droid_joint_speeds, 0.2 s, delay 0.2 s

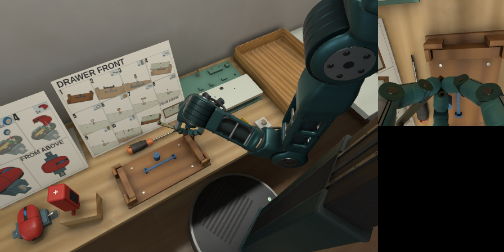R joints -23 -13 132 -43 -101 -109, 333 23 125, 14 2 -99, -49 87 -5, 4, tips 0 -9 151, 8 5 151, -10 6 152. Torso joints 720. Base. Camera 103 384 831, 28 -45 -85, -82 -57 3

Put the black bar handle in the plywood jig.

[-0.05, 0.29, -0.49, 0.64, 0.32, -1.05, 0.92, 0.000, 0.000, 0.000, 0.000, 0.000, 0.000, 0.000, 0.000, -0.005, 0.000, 0.000, 0.000, 0.00]
